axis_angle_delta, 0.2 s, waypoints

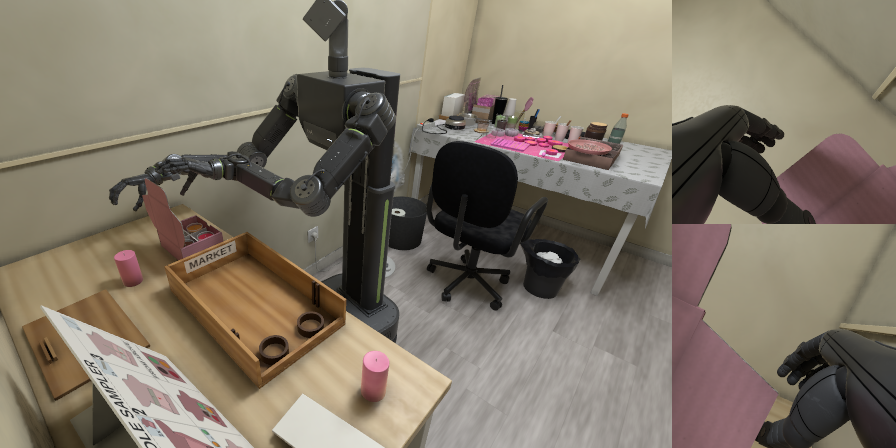R 730 -198 151, 58 33 -75, 79 -1 61, 46, tips 13 10 104, 17 69 105, 4 69 105, -10 70 102, -23 71 92. L 609 -69 247, 87 -3 -50, -50 2 -87, 81, tips 13 11 103, 18 -88 104, 4 -89 105, -10 -90 102, -23 -86 87. Base. Camera 812 999 682, -52 -69 -51, -80 60 1

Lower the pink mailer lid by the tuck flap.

right position: 0.0 -0.1 0.1; rotation: -0.11 0.01 0.99 0.6; thumb: 0.0 0.0 0.0; index: 0.0 0.0 0.0; middle: 0.0 0.0 0.0; ring: 0.0 0.0 0.0; little: 0.0 0.0 0.0
left position: 2.6 0.5 -0.7; thumb: 0.0 0.0 0.0; index: 0.1 -0.1 -0.1; middle: 0.0 0.0 0.0; ring: 0.0 0.0 0.0; little: -0.1 -0.2 -0.1
base: 0.0 -0.1 0.0
